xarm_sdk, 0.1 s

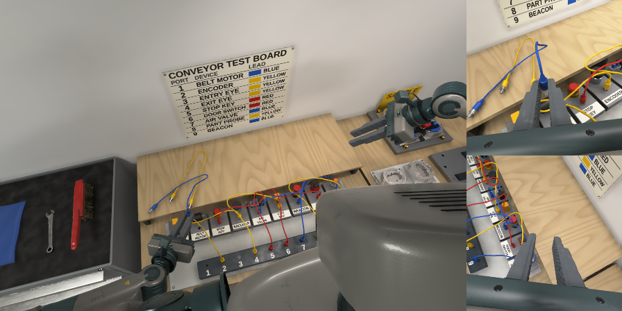R 474 -334 1187, 32 48 -82, 84 -54 1, 30. L 410 260 1031, 79 -35 -50, -41 -91 0, 13. Base. Camera 78 122 1861, 54 -7 -84, -23 -97 -6
right.set_servo_cartesian([474.0, -334.3, 1187.2, 179.6, -35.4, 57.5])
right.set_gripper_position(196)
left.set_servo_cartesian([410.0, 260.2, 1031.3, -179.9, -59.7, -24.2])
left.set_gripper_position(89)
base.move(0.0, 0.0, 0.0)

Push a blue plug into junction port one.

right.set_servo_cartesian([474.1, -334.5, 1187.2, 179.5, -35.4, 57.5])
left.set_servo_cartesian([349.0, 250.4, 1022.4, -180.5, -66.1, -19.7])
left.set_gripper_position(0)
